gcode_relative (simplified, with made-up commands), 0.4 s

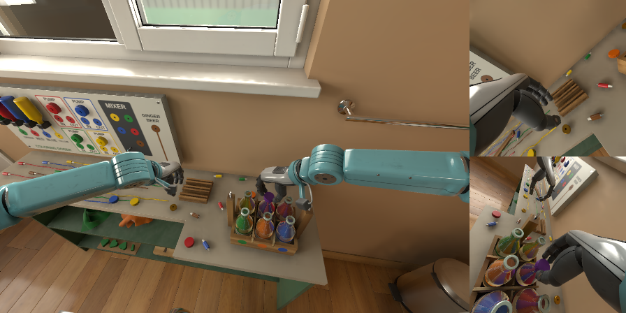R 457 -51 171, 0 -1 -100, 54 84 -1, 28, tips 15 25 124, 21 69 125, 4 69 126. L 461 259 152, 0 0 -100, -100 0 0, 35, tips 15 -22 124, 21 -72 126, 4 -72 126. Base. Camera 127 11 640, 72 10 -69, 14 -99 0

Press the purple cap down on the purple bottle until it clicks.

T1 G91 G1 X-7.9 Y-0.1 Z6.0 A0.1 B-0.5 C0.5 S26.1
T1 M100 (thumb) 0.0 -1.0 0.4
T2 G91 G1 X-10.0 Y-0.4 Z-4.9 A0.0 B0.0 C0.0 S35.1
